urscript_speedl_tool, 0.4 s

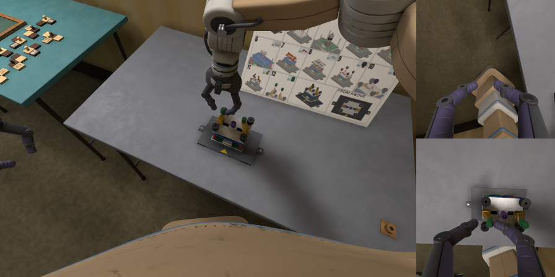R 39 465 369, 0 100 0, 91 0 -42, 27, tips 0 -22 146, 0 22 146. L -419 400 186, 0 100 0, 67 0 74, 29, tips 0 23 146, 0 -22 146. Base. Head -5 60. Camera 619, 0 87 50, 100 0 0

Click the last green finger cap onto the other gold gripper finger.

speedl(in_tool([0.000, 0.010, 0.001, 0.00, 0.00, 0.00]), a=5) # right
rq_move(202) # right
set_thumb([0.000, 0.000, 0.000]) # right
set_index([0.000, 0.000, 0.000]) # right
speedl(in_tool([0.000, 0.000, 0.000, 0.00, 0.00, 0.00]), a=5) # left
rq_move(196) # left
set_thumb([0.000, 0.000, 0.000]) # left
set_index([0.000, 0.000, 0.000]) # left
set_base([0.000, 0.000, 0.000])
set_head([0.00, 0.00])
